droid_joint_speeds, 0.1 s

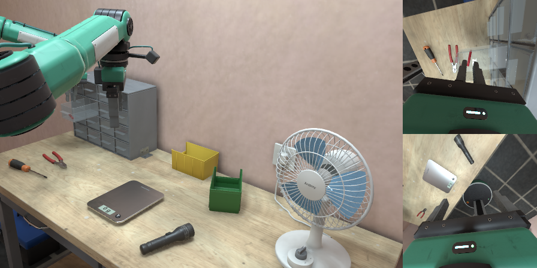R joints 107 10 -87 84 -74 98 -105, 565 49 409, 0 0 -100, 0 -100 0, 110. L joints 36 112 -55 98 100 -79 107, 317 728 240, -15 7 -99, 89 44 -11, 15. Torso joints 767. Camera 644 -815 713, 14 91 -38, 99 -13 4

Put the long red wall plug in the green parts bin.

[0.00, 0.00, 0.00, -0.01, 0.00, 0.00, -0.01, 0.00, -0.03, -0.04, -0.14, 0.06, -0.10, 0.22, 0.01, 0.86, -0.001]
